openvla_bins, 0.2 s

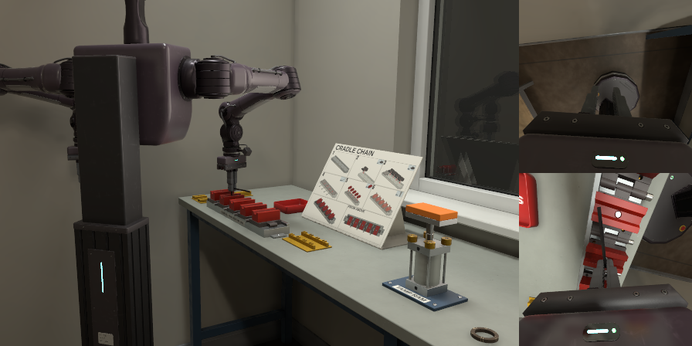R -102 55 1826, 0 99 16, -67 12 -74, 4. L -635 21 1783, 0 99 17, 95 -5 31, 26. Base. Camera 471, 0 -98 -17

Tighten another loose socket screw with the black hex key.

129 128 128 128 48 114 1 128 128 128 128 128 128 59 128 128 128
